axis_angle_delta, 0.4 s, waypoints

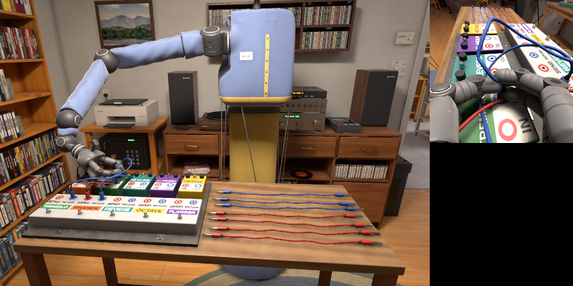R 687 -537 89, 18 88 -43, 98 -19 2, 0, tips 0 -10 156, 15 -1 155, -15 15 159. Base. Camera 1542 -36 537, -94 -13 -33, -13 99 -1

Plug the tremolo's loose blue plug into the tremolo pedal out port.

position: -0.2 0.0 0.0; rotation: 0.59 0.80 -0.05 1.3; gripper: 1.9; thumb: 0.0 -1.3 0.4; index: 0.0 2.3 0.5; middle: 0.0 0.6 0.1
base: 0.0 0.0 0.0
